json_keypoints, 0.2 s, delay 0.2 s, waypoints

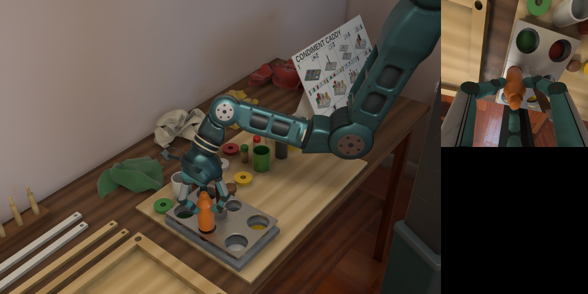R 256 377 130, 0 0 -100, 22 -98 0, 33, tips 0 -25 151, 22 13 151, -21 12 151. Base. Camera -532 614 887, 76 -28 -59, -37 -93 -5
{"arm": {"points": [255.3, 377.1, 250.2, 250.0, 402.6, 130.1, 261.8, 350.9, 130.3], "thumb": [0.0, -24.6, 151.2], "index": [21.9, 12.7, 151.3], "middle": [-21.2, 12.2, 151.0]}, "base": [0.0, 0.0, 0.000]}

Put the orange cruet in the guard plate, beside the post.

{"arm": {"points": [255.4, 377.0, 248.2, 251.7, 395.5, 128.1, 260.1, 357.9, 128.2], "thumb": [0.0, -1.8, 140.3], "index": [-6.1, -5.3, 133.3], "middle": [5.6, -3.7, 134.2]}, "base": [0.0, 0.0, -0.001]}
